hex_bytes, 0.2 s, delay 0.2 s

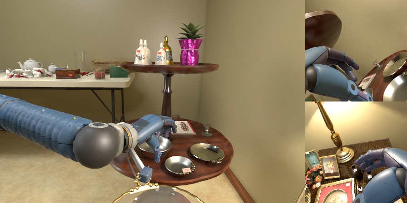R 19 86 -165, 8 57 82, 97 15 -19, 116, tips 15 -27 139, 23 111 142, 6 111 142, -11 111 137. L 40 254 462, 40 72 57, -50 69 -52, 73, tips 16 7 143, 18 -95 145, 5 -66 135, -11 -47 119. Camera 344, 0 25 97, 100 -1 0

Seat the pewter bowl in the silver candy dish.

80080080080080080000080080080080080080080080080080080080080080080080080080000080080080080080080080A7D78007FC78C7F8
